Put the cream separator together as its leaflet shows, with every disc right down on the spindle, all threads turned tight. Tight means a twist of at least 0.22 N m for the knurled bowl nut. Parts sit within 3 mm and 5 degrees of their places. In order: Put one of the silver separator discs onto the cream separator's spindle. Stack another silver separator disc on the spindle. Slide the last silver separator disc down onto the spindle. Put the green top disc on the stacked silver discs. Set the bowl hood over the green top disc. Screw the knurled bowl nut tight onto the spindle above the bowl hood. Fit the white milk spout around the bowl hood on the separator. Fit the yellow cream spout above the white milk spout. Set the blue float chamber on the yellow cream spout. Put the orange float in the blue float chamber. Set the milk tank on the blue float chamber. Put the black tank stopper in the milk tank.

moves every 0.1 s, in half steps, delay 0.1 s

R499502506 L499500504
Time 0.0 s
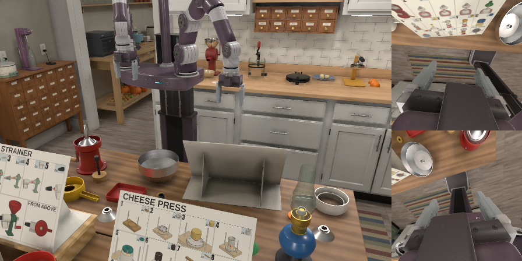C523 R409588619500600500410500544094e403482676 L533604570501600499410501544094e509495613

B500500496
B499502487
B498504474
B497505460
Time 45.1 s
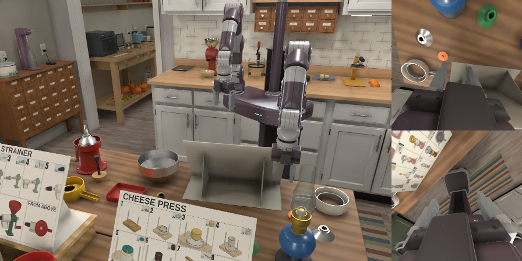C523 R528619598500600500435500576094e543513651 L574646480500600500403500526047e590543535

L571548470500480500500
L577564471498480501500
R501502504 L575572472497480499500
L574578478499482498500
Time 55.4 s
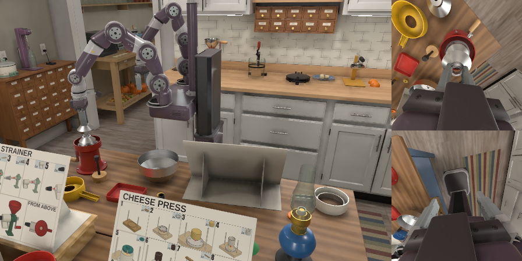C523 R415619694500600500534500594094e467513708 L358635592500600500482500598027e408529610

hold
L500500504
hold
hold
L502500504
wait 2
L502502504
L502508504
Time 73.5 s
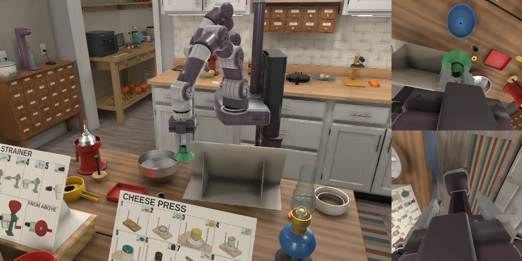C523 R483619654500600500503500600094e528513684 L479628507500600501401500514027e512530558

B555471511
B558469512
B562468513
B564468514
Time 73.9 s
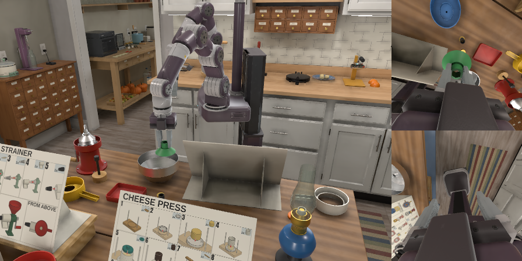C523 R461619663500600500500500600094e508513693 L462628516500600501401500510027e496530567

B565468514
B566468515
B566468515
B565468515
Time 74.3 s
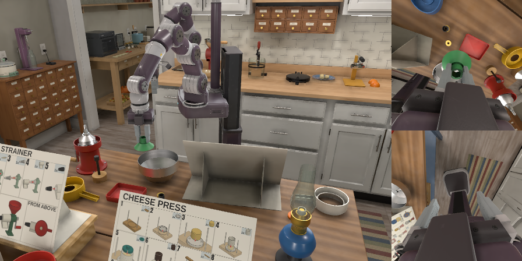C523 R428619675500600500495500600094e470513708 L436628529500600500400500506027e465530583

B565468515
B563470514
B562470513
B559471513
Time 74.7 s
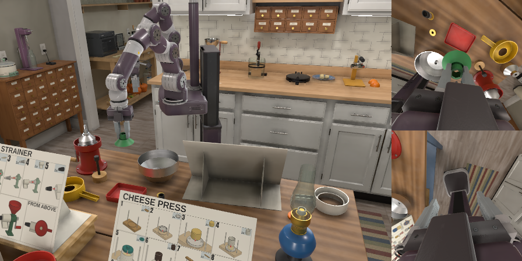C523 R403619683500600500491500600094e447513716 L416628537500600500400500502027e446530590

B555472512
B552474511
B549475511
B544477510
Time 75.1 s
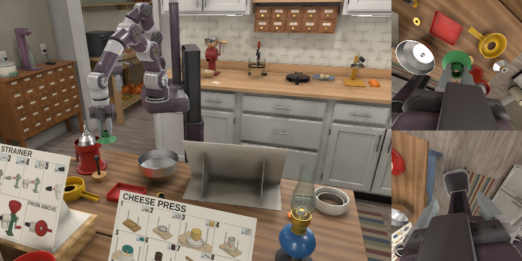C523 R375619690500600500487500599094e415513726 L395628545500600500400500498027e420530600

B540479509
B536483508
B531486507
B525489506
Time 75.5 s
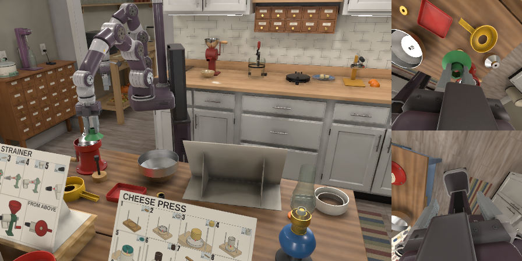C523 R359619695500600500485500599094e402513731 L382628550501600500400501496027e409530604

B519491505
B513494503
B507497502
hold
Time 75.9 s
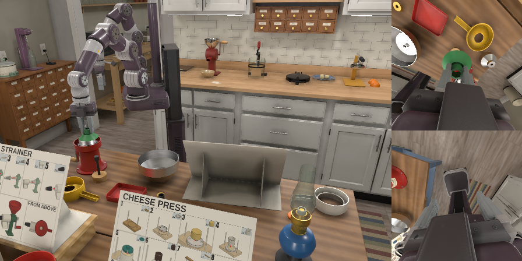C523 R352619695500600500484500599094e392513733 L376628550500600500400501494027e401530606

hold
hold
hold
hold
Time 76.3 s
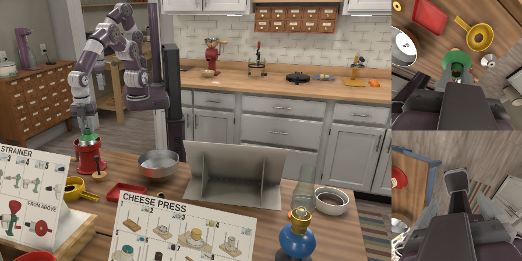C523 R352619695500600500484500599094e391513733 L377628550500600501400500494027e400530606

hold
hold
hold
L491500518500504500500
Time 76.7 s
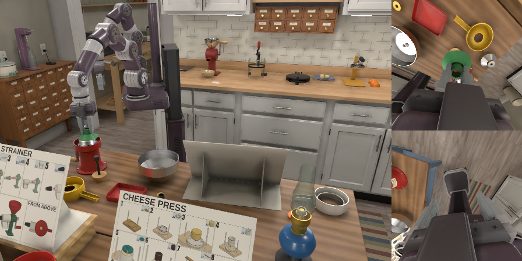C523 R352619695500600500484500599094e391513733 L377628550500600500400500494027e400530606

R503502504 L477498538500510500500
L461490561500516500500
L453486579500520500500
L452482590502524501500
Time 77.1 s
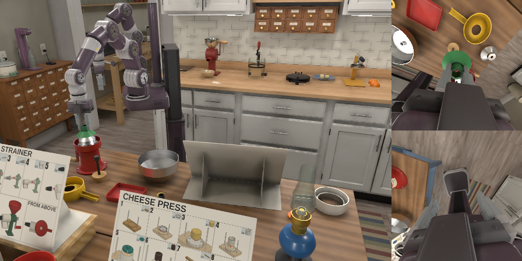C523 R352619695500600500484500599094e391513733 L369627562501600499400501505027e398527614

L456480596502526501500
L462482602502526501500
L468488602502526501500
L476504591503524499500
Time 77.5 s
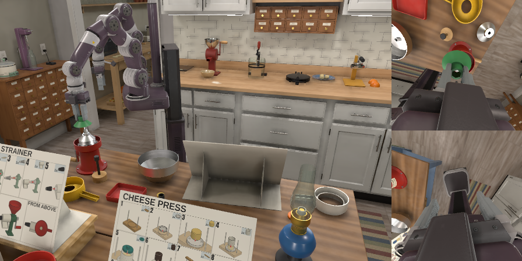C523 R352619695500600500484500599094e391513733 L361623580501600499402501522027e397523624

L485520573504518500500
L493540546504512502500
L499550520
L502546505
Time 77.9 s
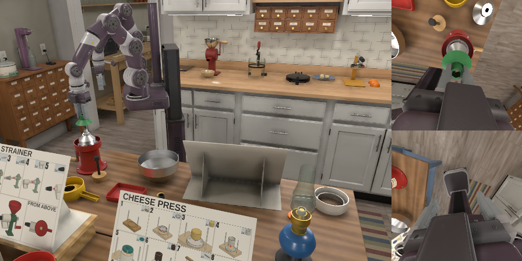C523 R352619695500600500484500599094e391513733 L358631592501600501406501534027e395523628

L503534504
L503516504
hold
hold
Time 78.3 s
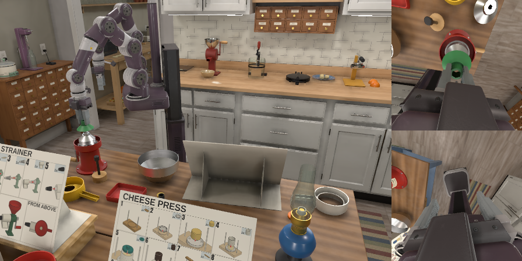C523 R352619695500600500484500599094e391513733 L358635592501600501406500534027e393525626

L503500504
hold
L501506503
L501510503
L503510504
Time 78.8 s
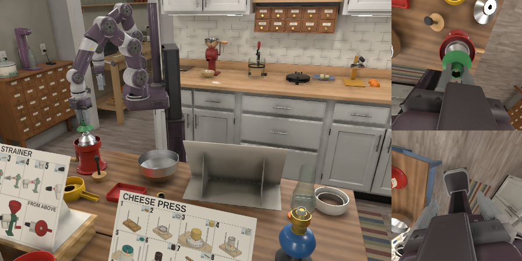C523 R352619695500600500484500599094e391513733 L358636592501600501406500534027e393525626

L503510504
L503510504
L502510501
L502512501
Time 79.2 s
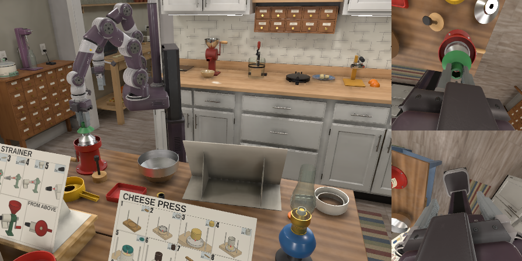C523 R352619695500600500484500599094e391513733 L358638592501600501406500534027e392526625

L501512503
L503510504
L503510504
L503512504
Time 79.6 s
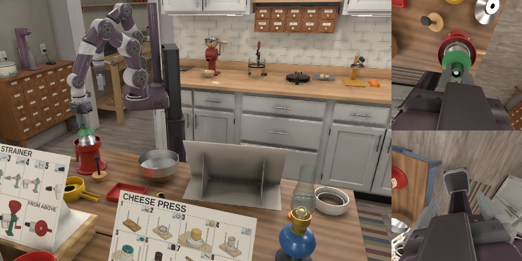C523 R352619695500600500484500599094e391513733 L358641592501600501406500534027e390527624

L503512504
L503510504
L503510504
L503510504
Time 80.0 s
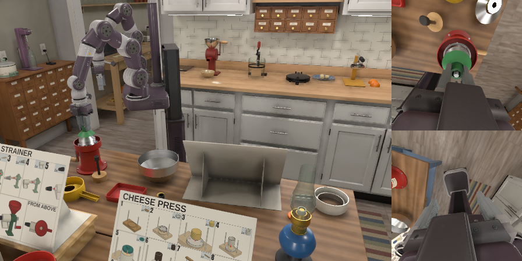C523 R352619695500600500484500599094e391513733 L358643592501600501406500534027e389529622

L503510504
L501512503
L501512503
L503510504
